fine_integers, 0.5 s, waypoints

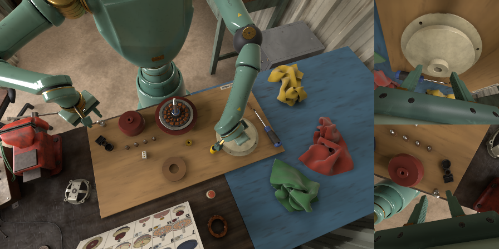R 388 -314 161, 0 0 -100, 56 -83 0, 41. L 594 222 70, -9 49 -87, -98 -18 0, 63. Base. Camera 770 -78 801, -36 13 -93, 34 94 0
38784,-31443,16140,-29989,-9254,-37,4110,59418,22249,6951,-21096,17677,5663,6266,0,0,0

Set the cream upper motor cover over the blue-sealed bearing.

38795,-31456,16159,-29990,-9253,-37,4110,59377,22204,5681,-21024,17745,5655,6266,5,0,1
